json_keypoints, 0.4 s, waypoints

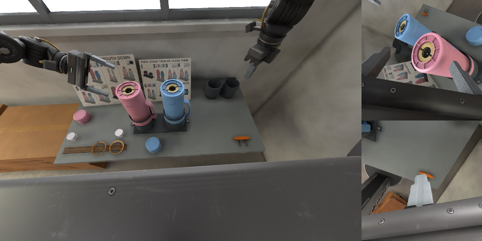R 498 -300 364, -1 0 -100, 58 -81 -1, 0. L 502 257 359, -11 -86 -49, -37 50 -79, 110. Base. Camera 116 -4 693, 49 -3 -87, -6 -100 0
{"right": {"points": [498.3, -300.9, 483.6, 491.8, -292.2, 363.7, 503.4, -308.4, 363.5]}, "left": {"points": [515.3, 360.3, 418.5, 477.9, 289.1, 308.3, 525.2, 224.5, 410.3]}, "base": [0.0, 0.0, 0.000]}

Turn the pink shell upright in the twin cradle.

{"right": {"points": [498.4, -300.8, 483.5, 491.7, -292.0, 363.6, 503.5, -308.6, 363.5]}, "left": {"points": [516.0, 392.2, 351.4, 442.5, 285.7, 308.2, 561.6, 263.7, 354.7]}}
